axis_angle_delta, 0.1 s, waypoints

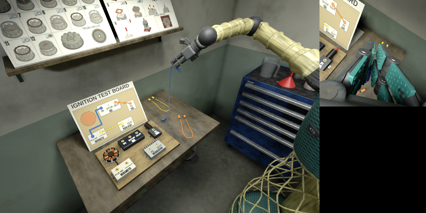R 766 -381 417, 66 -27 -70, -38 -92 -1, 6. Camera 734 532 803, 12 -79 -61, -99 -12 -3

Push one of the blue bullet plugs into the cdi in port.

position: -0.1 0.0 0.0; rotation: 0.06 0.80 -0.59 0.2; gripper: 0.0
